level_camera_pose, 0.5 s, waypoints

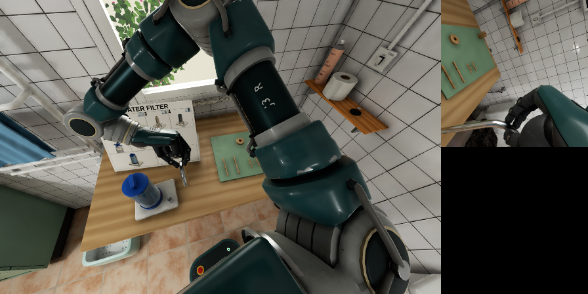R -118 372 225, 37 85 -38, 88 -19 43, 7, tips 15 35 124, 24 57 125, 6 57 125, -10 43 56, -22 42 51. Base. Head -31 53. Camera 656, 0 80 60, 100 0 0
R470593306537585462588481543007t500500500i500500500m500500500r500500500l500500500 B500500500 E500500

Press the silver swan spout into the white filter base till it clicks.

R459594297539584463587479544000t501511496i499494498m500496498l501499501
